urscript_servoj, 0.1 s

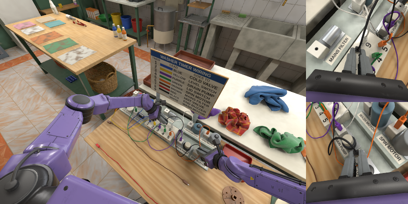R joints 71 58 62 114 8 25 53, 456 -138 83, 48 49 -73, 72 -70 0, 12. L joints 73 31 72 64 122 48 -92, 581 99 84, 6 -63 -78, -99 -10 0, 12. Torso joints 828. Base. Camera 124 24 801, 62 21 -76, 32 -95 0
servoj([1.2400, 1.0176, 1.0906, 1.9842, 0.1321, 0.4276, 0.9259]) # right
rq_move(223) # right
servoj([1.2743, 0.5471, 1.2481, 1.1195, 2.1281, 0.8303, -1.6021]) # left
rq_move(223) # left
set_torso([0.828])
set_base([0.000, 0.000, 0.0000])

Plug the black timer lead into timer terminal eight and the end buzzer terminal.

servoj([1.1972, 1.0033, 1.1114, 1.9519, 0.0988, 0.4148, 0.9486]) # right
rq_move(255) # right
servoj([1.2443, 0.5275, 1.2582, 1.0788, 2.1344, 0.8305, -1.6303]) # left
rq_move(255) # left
set_base([0.000, 0.000, 0.0001])
